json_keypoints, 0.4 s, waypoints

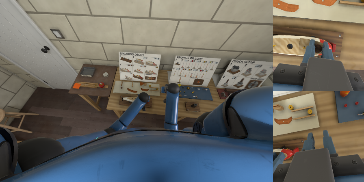R 444 -307 159, 41 -11 -91, -25 -97 0, 25. L 432 -126 90, 38 -13 -92, -33 -94 0, 20. Camera 91 -7 864, 48 -7 -87, -15 -99 0
{"right": {"points": [395.0, -294.4, 267.5, 449.9, -285.5, 158.9, 438.9, -328.7, 158.9]}, "left": {"points": [387.0, -109.7, 199.6, 425.5, -144.8, 89.6, 438.8, -106.7, 89.5]}}

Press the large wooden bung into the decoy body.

{"right": {"points": [397.6, -296.1, 266.2, 452.2, -287.1, 157.5, 441.2, -330.3, 157.5]}, "left": {"points": [387.4, -110.3, 194.4, 428.9, -135.6, 84.2, 435.5, -116.5, 84.2]}}
